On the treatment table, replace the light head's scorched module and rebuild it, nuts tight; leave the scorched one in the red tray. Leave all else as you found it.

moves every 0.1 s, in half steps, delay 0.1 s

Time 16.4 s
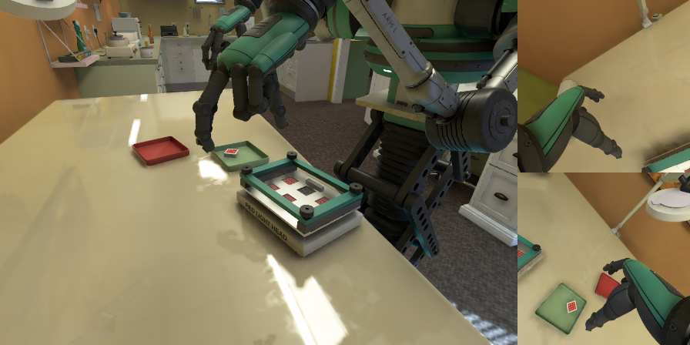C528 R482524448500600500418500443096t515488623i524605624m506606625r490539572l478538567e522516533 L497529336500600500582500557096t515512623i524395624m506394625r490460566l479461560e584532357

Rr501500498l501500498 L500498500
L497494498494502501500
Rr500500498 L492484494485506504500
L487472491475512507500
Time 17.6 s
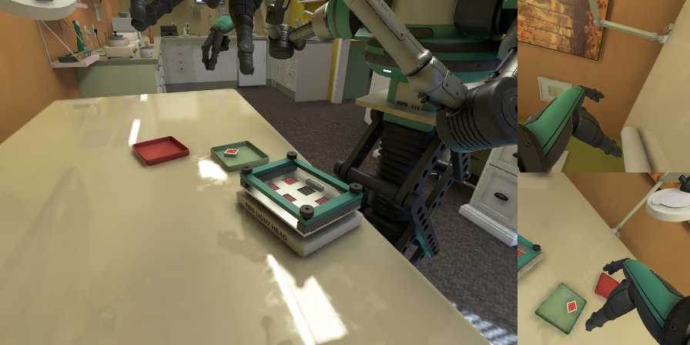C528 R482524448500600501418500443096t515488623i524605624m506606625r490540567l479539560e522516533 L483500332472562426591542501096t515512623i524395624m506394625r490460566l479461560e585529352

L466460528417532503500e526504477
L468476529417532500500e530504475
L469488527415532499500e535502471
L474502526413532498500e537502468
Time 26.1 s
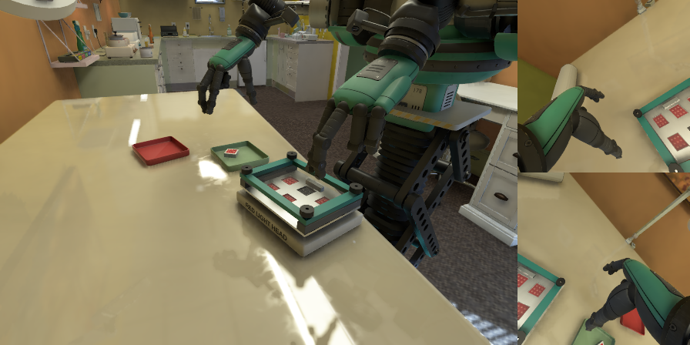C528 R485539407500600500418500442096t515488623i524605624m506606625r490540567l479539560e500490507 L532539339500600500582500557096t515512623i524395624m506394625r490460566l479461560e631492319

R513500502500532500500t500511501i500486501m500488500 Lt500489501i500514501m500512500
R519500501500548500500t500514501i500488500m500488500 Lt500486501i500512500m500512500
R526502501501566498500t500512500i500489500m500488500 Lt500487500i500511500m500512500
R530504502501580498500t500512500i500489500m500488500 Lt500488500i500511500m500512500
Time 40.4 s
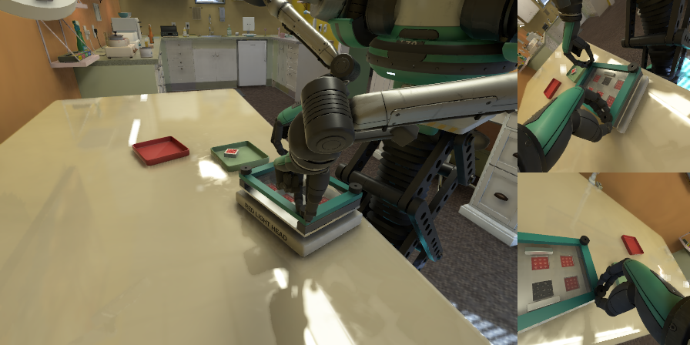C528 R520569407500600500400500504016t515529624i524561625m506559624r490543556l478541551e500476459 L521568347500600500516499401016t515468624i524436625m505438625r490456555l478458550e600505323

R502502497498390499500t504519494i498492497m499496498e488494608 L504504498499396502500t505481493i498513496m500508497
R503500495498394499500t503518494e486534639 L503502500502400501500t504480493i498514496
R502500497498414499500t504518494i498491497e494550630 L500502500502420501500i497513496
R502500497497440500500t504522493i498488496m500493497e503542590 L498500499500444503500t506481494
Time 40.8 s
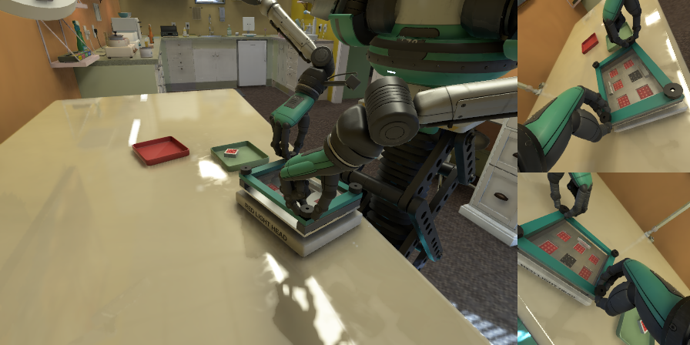C528 R520569407500600501426501433016t515530624i523563625m505560624r490543556l478541551e498474481 L522568347501600500578499437015t514468624i525438625m505437625r490456555l478458550e617501317

R502500497497468500500t504522492i498486495m500492496 L497500498500468503500t507483494i496510496m501508497
Rt503523492m500492497 Lt508484495i496508497m501508497
Lt503487496i498507498m501505498
Lt501486495i498508497
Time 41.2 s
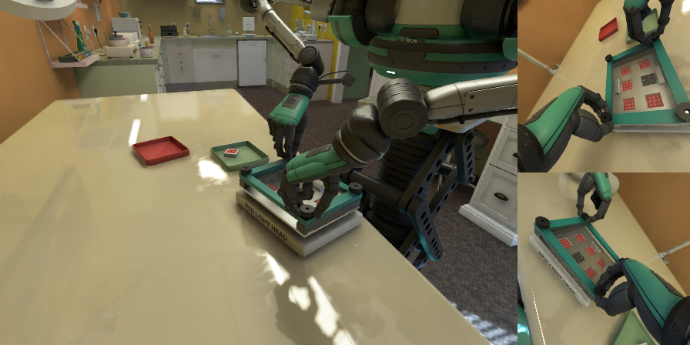C528 R519569407499600500441500419016t515530624i523562625m505559624r490543556l478541551e498479493 L521568347500600500588500453015t519468624i524438625m505439624r490456555l478458550e621499316

Rt503519494i499489497m500494498 Lt500488497i498507498m501503499
Rt501507498i500496499m500498499e499510504 L498500499500502500500t500495499i499503499m500501499
R502498497501504498500t500499500i500501500m500501500 L498498499500504500500t500501500i500499500m500499500
R502496497501508498500t500499500e498518503 L498498499500506500500i500499500m500499500
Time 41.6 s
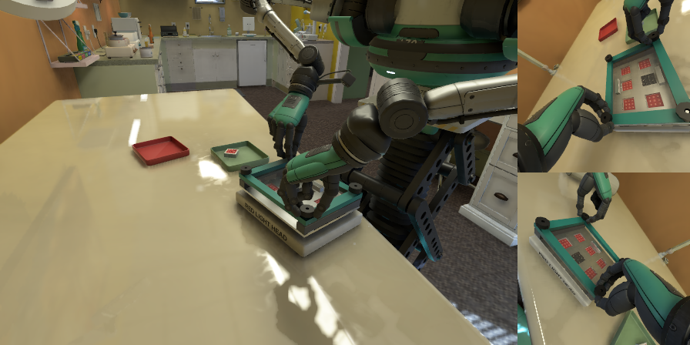C528 R519569407499600500441500419017t515530624i523563625m505560624r490543556l478541551e498480494 L521568347500600500588500452016t518469625i524437625m505439624r490456555l478458550e620499316

R502496497500510500500t500499500i499502500m500502500e497520505 L498496499500510500500t500501500i500498500m500498500
R501496498498522499500t501499500i500503500m500502500e497526493 L498496499500522500500t500502500i500498500m500498500
R500496500500536500500t501496500i500505500m500506500r500499501l500500501e493528478 L498496499500536500500t499505500i500495500m500494500r500501501l500500501
R500498500500562500500t501493500i501507500m500509500r500498504 L500500497500562500500t498509499i500492500m500491500r500502504l501501504
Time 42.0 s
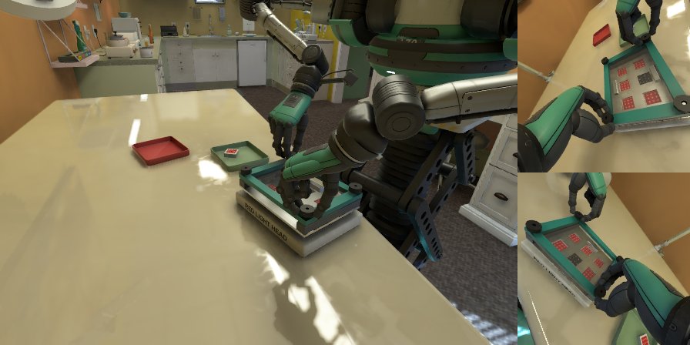C528 R520569407500600500431500428023t515526624i523565625m505563624r490543556l478541551e498484494 L521567346500600500581500441022t519472625i524434625m505436625r490456555l478458550e619499316

R498500499500584500500m501509501r500499503l500498505 L500502497500584500500t497507499i500494500r500504505l501503504
R497500498500598500500t500497500i500504500r500498506l500499503e495518392 L498500496500598500500t497504500m501495501r500502506l500501504
R498500499502604501500i500502500r500499504l501497504 L498500499500602500500l500500502
R500498500502606501500l501498503e508518401 L500500500500598500500r500500503l501500502
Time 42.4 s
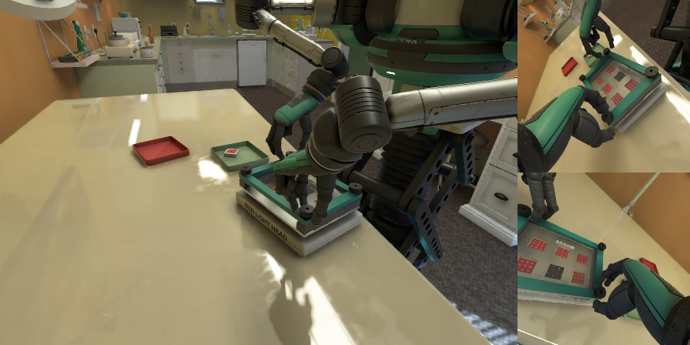C528 R519568407501600499402501482037t515521624i523572625m506572625r490541561l478540555e496490478 L521567346499600500531500405037t516480624i524428625m506427625r490460561l478460555e609504319

R500500503502606501500r500500502e514488407 L500500500498590499500r500500502l501500502
R499498502502606501500r500500502e520458412 L500500497498584499500r500500502
R498498499502606501500r500500502l500501501e518472432 L500500497498580499500r500500502l500500502
R498498499500606500500r500500502 L501500498498576499500r500500502
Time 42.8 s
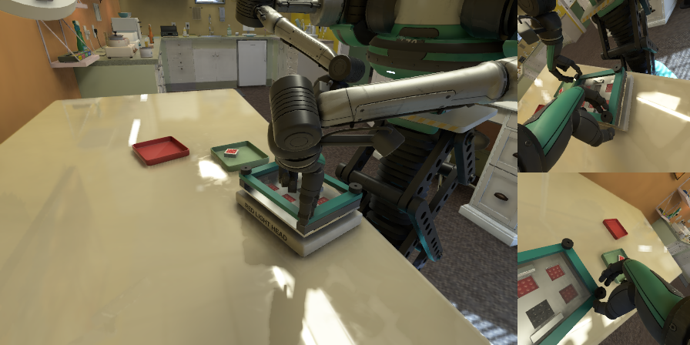C528 R520568407500600499417500556037t515521624i523573625m506572625r490540564l479538558e498488459 L521567346499600501466501406037t515480624i524428625m506427626r490460564l479460557e591504329

R498498499500606500500r500500502l500501501 L500500497497574498500
R497498500501606498500l500500501 L498498499496574499500l500500501
R500500500501606498500 L498500499497576500500
R500500500500604500500 L498500499498576499500
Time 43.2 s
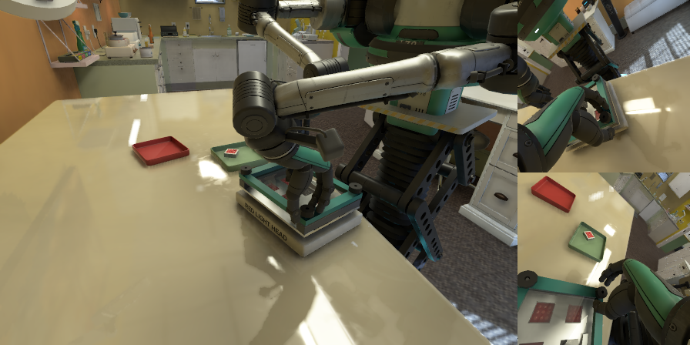C528 R519568407500600500482500598037t515521624i523573625m506572625r490540566l478539559e500493454 L521567347500600501422500438037t515480624i524428625m506427626r490460566l478460559e580504338

R500500500500604500500 L501500498498576499500l501501501
R500500500498604499500e490512542 L501500498498574499500
R500498500498604499500 L500498500500574500500
R502498501500604500500 L500498500500574500500
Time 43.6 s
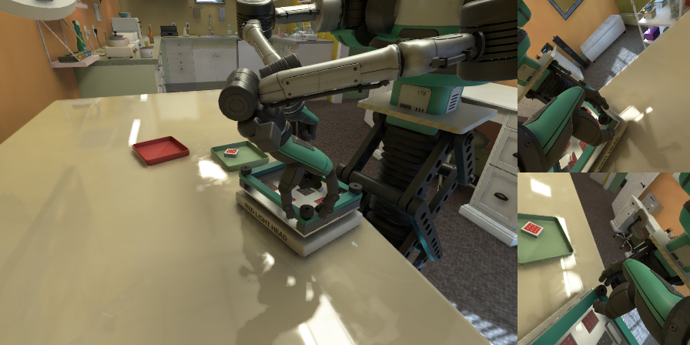C528 R519568407500600500556500583037t515521624i523573625m506572625r490540566l478539559e498497460 L521567346500600501401500489037t515480624i524428625m506427626r490460566l479461560e575501343

R502500501500604500500 L500500500500576500500
R502500501497604500500 L500500500500580500500
R500500500497604500500 L502500501500584500500
R502498501498604499500 L500498503500592500500
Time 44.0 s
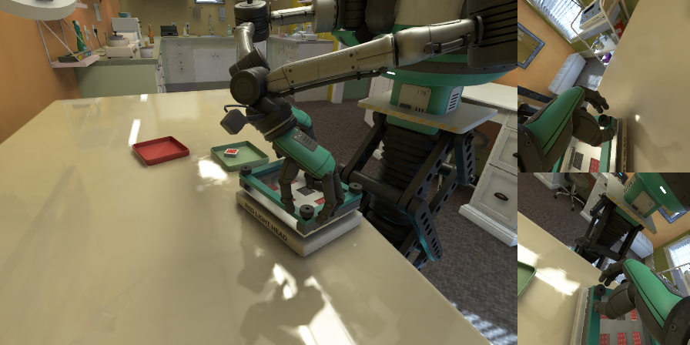C528 R519568407500600500598500519037t515521624i523573625m506572625r490540566l478539559e496499475 L521567346500600500411500546037t515480624i524428625m506427626r490460566l479461560e575497342

R502500501498604499500 L500498503500600500500
R502500501499606502500e515486594 L502500501500604500500
R502502501499604502500 L502500501503604500500
R503502500497598500500 L503498502503598500500
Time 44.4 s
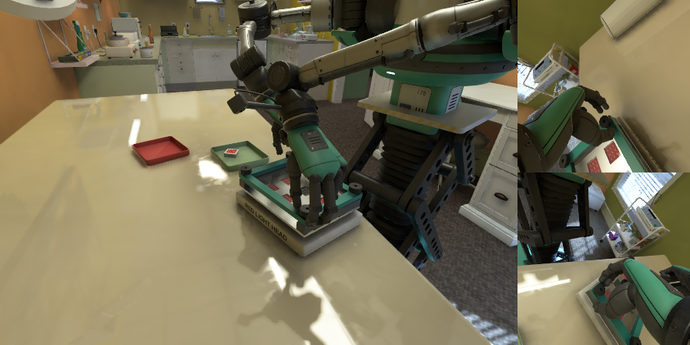C528 R519569407500600501583501444037t515521624i523573625m506572625r490540566l478539559e498498495 L521567346500600500466500594037t515480624i524428625m506427626r490460566l479461560e580490336

R503502500497590500500 L503498502500592500500
R504500501497572500500 L503500502500578500500
R506500499498542499500 L500500503500554500500
R503500500498520499500 L500500500500536500500
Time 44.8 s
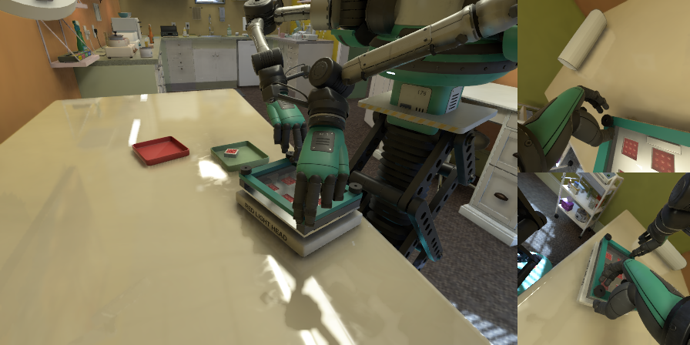C528 R519569407500600500537500407037t515521624i523573625m506572625r490540566l478539559e502496507 L521567346500600500528500596037t515480624i524428625m506427626r490460566l479461560e590484328

R500500500500512500500 L500502500502528501500
R500500500500510500500 L500500500502526501500
R505500496500508500500e502510504 L502500501500528500500
R509498494498508499500e512546511 L502500501500528500500
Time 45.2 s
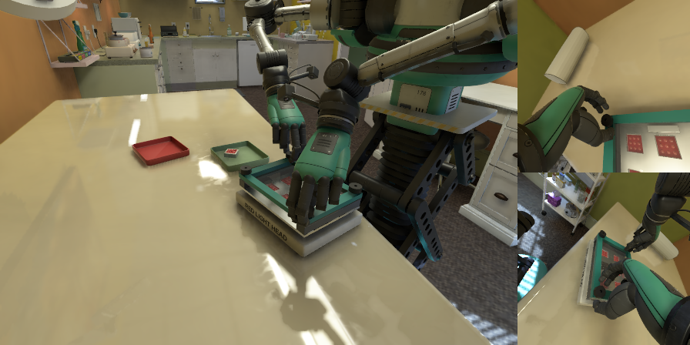C528 R519569407500600500528500404037t515521624i523573625m506572625r490540566l478539559e503496509 L521567346500600500549500587037t515480624i524428625m506427626r490460566l479461560e595482325

R500500500500510500500e522568520 L500500500500532500500
R494502505502508501500e517548517 L500502500503558500500
L502502501503584500500
L503502500502576501500e559504475
